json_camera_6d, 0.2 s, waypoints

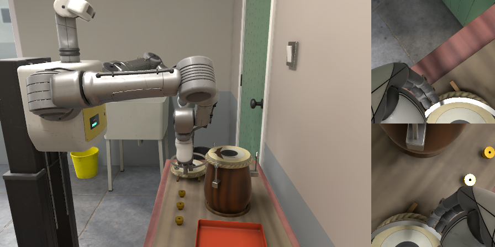R 12 162 1186, 3 41 91, -3 91 -41, 43, tips 14 21 134, 26 80 135, 7 81 135, -11 43 71. L 19 120 1331, -3 84 -54, -3 -55 -84, 43, tips 14 -21 134, 25 -80 135, 7 -80 135, -11 -44 71. Base. Camera 595, -1 -96 -28
{"right": {"position": [0.012, 0.162, 1.186], "rotation": [0.999, 0.010, -0.043, -0.026, 0.912, -0.409], "gripper": 0.043, "thumb": [0.014, 0.021, 0.134], "index": [0.026, 0.080, 0.135], "middle": [0.007, 0.081, 0.135], "ring": [-0.011, 0.043, 0.071]}, "left": {"position": [0.019, 0.120, 1.331], "rotation": [0.999, 0.011, -0.044, -0.031, -0.546, -0.837], "gripper": 0.043, "thumb": [0.014, -0.021, 0.134], "index": [0.025, -0.080, 0.135], "middle": [0.007, -0.080, 0.135], "ring": [-0.011, -0.044, 0.071]}, "base": [0.000, 0.000, 0.000]}

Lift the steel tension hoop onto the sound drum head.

{"right": {"position": [0.011, 0.173, 1.192], "rotation": [0.999, 0.008, -0.044, -0.025, 0.917, -0.399], "gripper": 0.028, "thumb": [0.014, 0.021, 0.134], "index": [0.025, 0.075, 0.134], "middle": [0.007, 0.075, 0.134], "ring": [-0.011, 0.043, 0.071]}, "left": {"position": [0.019, 0.132, 1.331], "rotation": [0.999, 0.008, -0.045, -0.033, -0.551, -0.834], "gripper": 0.028, "thumb": [0.014, -0.021, 0.134], "index": [0.024, -0.076, 0.135], "middle": [0.007, -0.075, 0.134], "ring": [-0.011, -0.044, 0.071]}, "base": [0.000, 0.000, 0.000]}
